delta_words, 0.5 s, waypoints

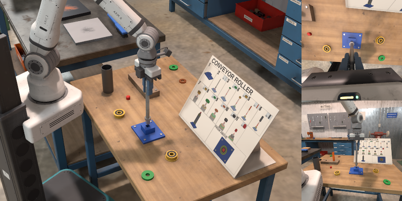R -15 932 1356, 0 100 0, 58 0 -81, 15. Camera 1943, 0 59 81, 100 0 0

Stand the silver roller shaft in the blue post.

R right 1 down 10 ccw 1 close 15
